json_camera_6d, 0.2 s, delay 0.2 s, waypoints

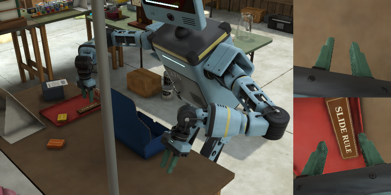R -315 4 1853, 3 87 49, 69 34 -65, 54. L 74 257 1278, -33 91 23, -56 -39 73, 28. Base. Camera 956, -2 -88 -48
{"right": {"position": [-0.315, 0.004, 1.853], "rotation": [0.728, -0.349, 0.590, 0.685, 0.338, -0.645], "gripper": 0.054}, "left": {"position": [0.074, 0.257, 1.278], "rotation": [-0.761, -0.112, -0.639, -0.558, -0.390, 0.732], "gripper": 0.028}, "base": [0.000, 0.000, 0.000]}

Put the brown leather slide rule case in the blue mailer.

{"right": {"position": [-0.313, 0.026, 1.866], "rotation": [0.727, -0.351, 0.590, 0.686, 0.338, -0.645], "gripper": 0.054}, "left": {"position": [0.074, 0.257, 1.277], "rotation": [-0.761, -0.111, -0.639, -0.558, -0.390, 0.732], "gripper": 0.028}, "base": [-0.001, 0.000, 0.000]}
